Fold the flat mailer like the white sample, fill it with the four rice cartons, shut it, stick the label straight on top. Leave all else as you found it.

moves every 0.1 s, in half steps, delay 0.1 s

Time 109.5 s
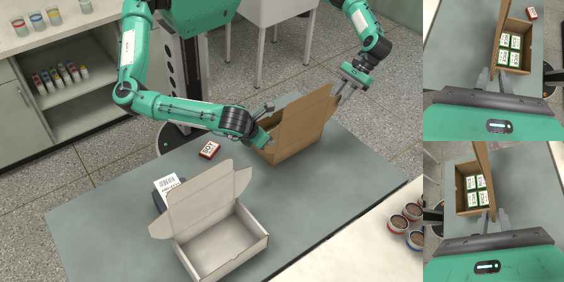C547 R535719451550579536556502417026e427688478 L597718493447579468446498584025e624676604

L499498502500500500496
R499498502499500498496 L499498502500500500496
L499498502500500500496
R499498502500500500496 L499498502500500500496
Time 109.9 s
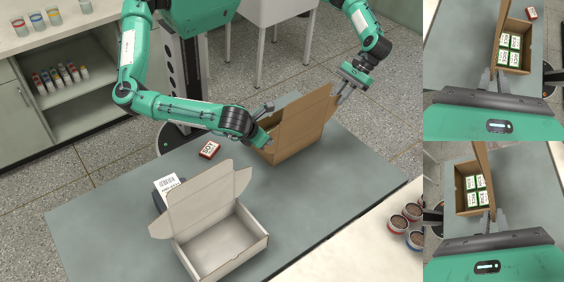C547 R535719451551579535555502417018e427688478 L597719493447579468446498584017e624676604

L498496501500500500496
R499498502500500500496 L498498501500500500496
L499498502499500498497
R498498501500500500497 L499498502
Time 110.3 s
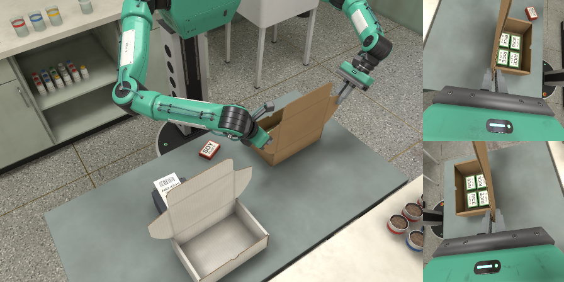C547 R535719451551579535555502417009e427688478 L597718493447579468446498584009e624676604

L499496502500500500497
R499498502500500500497
hold
R497498503500502500500 L499498502500496500500
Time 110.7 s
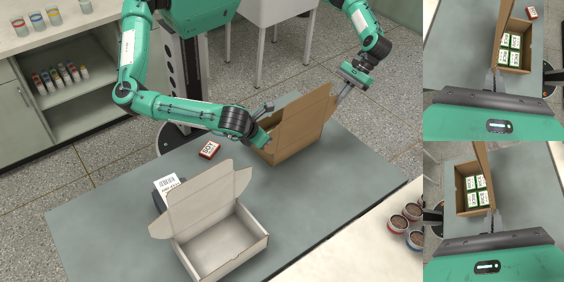C547 R535719451550579536555502417002e427688478 L597718493448579468446498584002e624676604

R496498507498516501506 L495498506498484501500
R493498512498530499500 L491498511498472499506
R492500515498536499500e456504505 L489500514498464499500
R492500515500536500500 L489500514500462500500
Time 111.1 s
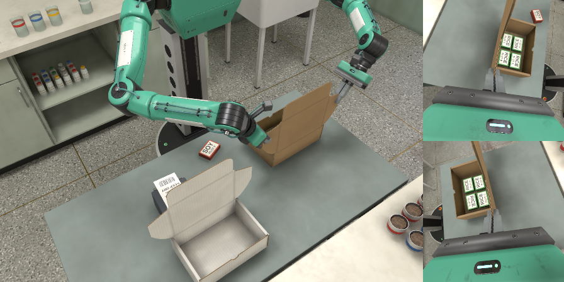C547 R534719452554579529545501411002e422690479 L597718494452579462437499578002e626676609

R494500514500536500500 L489500512500464500500
R496500516500536500500 L488500510498464499500
R496500516500536500500 L488500510498462499500
R496500516500538500500 L488500510500462500500e507486515
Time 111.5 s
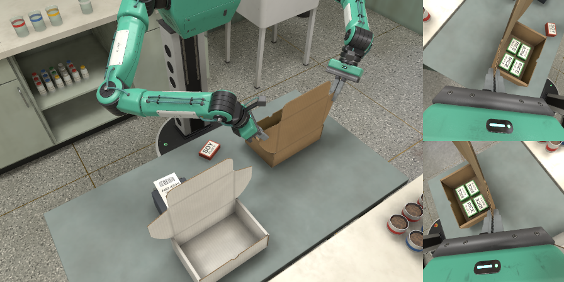C547 R533719455561578512520500402003e413690480 L594718496465579449418501558002e628675616

R498500515500536500500 L488500508500464500500
R498502515500536500500 L488500508500464500500
R498502515500536500500 L487500506500464500500
R499502517500536500500 L487500506500464500500
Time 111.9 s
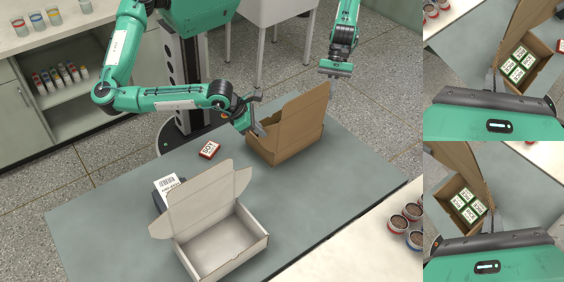C547 R533719458563578494492498400003e408691481 L592719498481578441406502533003e629673620

R500502515500538500500 L487502506498462501500
R502502514500538500500 L487502504498462501500
R502504514502536499500 L487502504500462500500
R502504514502536499500 L487502504501462502500
